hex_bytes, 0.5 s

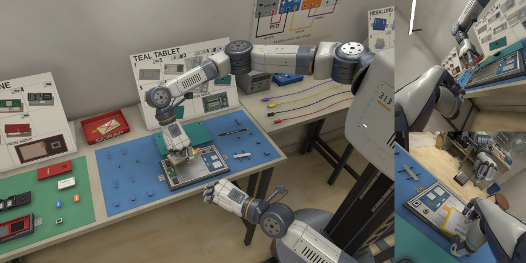R -50 724 637, 4 100 7, 52 4 -85, 34, tips 15 13 110, 15 80 111, 6 45 63, -10 42 56, -22 42 51. L 41 718 472, -53 76 37, 62 65 -44, 0, tips 21 -44 80, 17 -48 125, 6 -43 74, -10 -41 66, -22 -39 60. Base. Camera 772, 0 69 72, 100 0 0

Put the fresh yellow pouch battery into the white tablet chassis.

8909BA8E680285F986CE4800800800800800800800800800800800800800800800800800800800800800FFF800800800800800800800800800800800800800800800800800800
